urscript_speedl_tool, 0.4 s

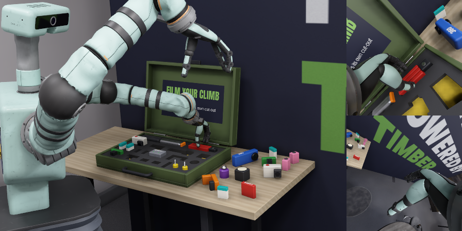R 55 255 1183, 0 100 0, 94 0 33, 81, tips 13 -10 103, 18 89 104, 3 90 105. L 66 709 1985, -2 100 2, -59 0 -81, 39, tips 13 -14 105, 18 -65 106, 3 -65 106. Base. Camera 780, -2 29 96, 100 6 0

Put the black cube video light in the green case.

speedl(in_tool([0.000, 0.000, 0.000, 0.00, 0.00, 0.00]), a=5) # right
rq_move(0) # right
set_thumb([0.000, 0.000, 0.000]) # right
set_index([0.000, 0.000, 0.000]) # right
set_middle([0.000, 0.000, 0.000]) # right
speedl(in_tool([-0.055, 0.073, -0.143, 0.00, 0.01, 0.23]), a=5) # left
rq_move(114) # left
set_thumb([0.000, 0.004, 0.000]) # left
set_index([0.000, -0.004, 0.000]) # left
set_middle([0.000, -0.004, 0.000]) # left
set_base([0.000, 0.000, 0.000])
